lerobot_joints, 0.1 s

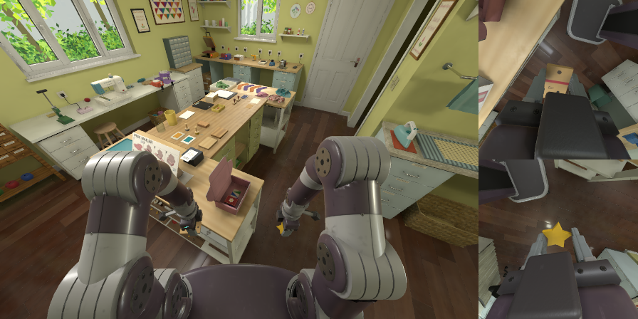R joints 0 12 26 130 0 12 -90, 310 -191 203, 0 0 -100, 100 0 0, 51. L joints 1 -1 46 117 1 19 -89, 310 190 202, -1 0 -100, -100 -4 1, 47. Torso joints 882. Base. Camera 21 -1 881, 72 0 -70, 0 -100 0
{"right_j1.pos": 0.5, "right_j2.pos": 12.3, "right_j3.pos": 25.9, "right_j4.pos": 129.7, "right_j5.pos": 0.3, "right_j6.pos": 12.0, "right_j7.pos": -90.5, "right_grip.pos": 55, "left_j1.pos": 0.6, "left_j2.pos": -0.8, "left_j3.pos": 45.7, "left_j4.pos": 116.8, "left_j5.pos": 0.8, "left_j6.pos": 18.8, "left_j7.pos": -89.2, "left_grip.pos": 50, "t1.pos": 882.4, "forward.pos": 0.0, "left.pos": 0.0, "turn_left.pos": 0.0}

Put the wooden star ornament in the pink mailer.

{"right_j1.pos": 0.7, "right_j2.pos": 12.3, "right_j3.pos": 25.9, "right_j4.pos": 129.6, "right_j5.pos": 0.5, "right_j6.pos": 12.0, "right_j7.pos": -90.9, "right_grip.pos": 28, "left_j1.pos": 0.4, "left_j2.pos": -0.7, "left_j3.pos": 45.7, "left_j4.pos": 116.7, "left_j5.pos": 0.5, "left_j6.pos": 18.9, "left_j7.pos": -88.8, "left_grip.pos": 26, "t1.pos": 882.4, "forward.pos": 12.9, "left.pos": -53.2, "turn_left.pos": 6.8}
